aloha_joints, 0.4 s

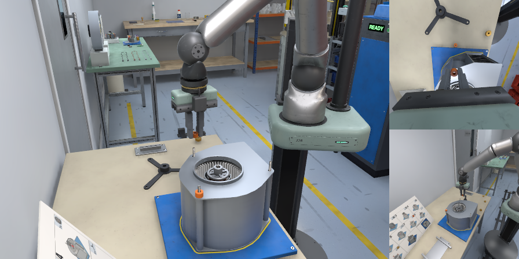R joints 14 27 -40 106 20 54 -92, 377 -347 221, 0 0 -100, -49 87 0, 17. Torso joints 569. Base. Camera 1137 -239 586, -90 -13 -42, -13 99 -2
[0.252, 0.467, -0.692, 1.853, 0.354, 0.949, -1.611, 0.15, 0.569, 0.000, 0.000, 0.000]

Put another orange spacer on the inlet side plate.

[0.231, 0.508, -0.686, 1.762, 0.371, 1.004, -1.567, 0.00, 0.568, 0.000, 0.000, 0.000]
